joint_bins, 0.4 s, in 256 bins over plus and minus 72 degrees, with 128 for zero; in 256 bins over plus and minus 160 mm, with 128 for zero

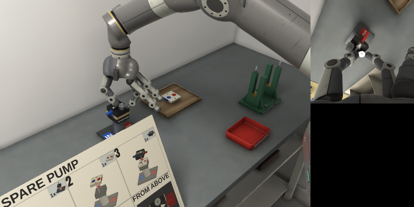R joints 1 56 -28 72 9 68 121, 705 -204 150, 0 0 -100, -99 -12 0, 17, tips 0 -22 176, 30 125 157, 0 18 178, -30 124 157. Torso joints 834. Base. Camera 346 670 803, 22 -79 -57, -96 -29 3

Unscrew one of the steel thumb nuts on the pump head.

131 127 133 128 124 127 110 0 128 130 127 128 122 132 128 123 126 128 122 133 128 128 128 128
